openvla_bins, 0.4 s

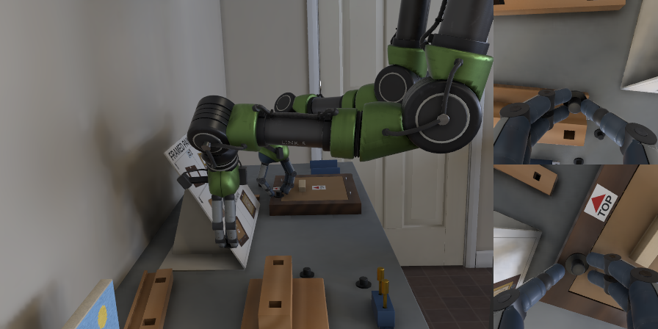R 90 73 1421, 12 96 27, 90 -22 38, 25, tips 0 -22 145, 12 21 146, -12 21 146. L -34 135 925, 6 97 24, 9 -25 97, 11, tips 0 14 144, 12 -13 147, -12 -14 147. Base. Camera 476, -6 -97 -24

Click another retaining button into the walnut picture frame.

129 103 89 125 99 121 51 128 128 128 128 128 128 128 128 128 128 128 128 128 128 128 0 128 128 128 128 128 128 128 128 128 128 128 128
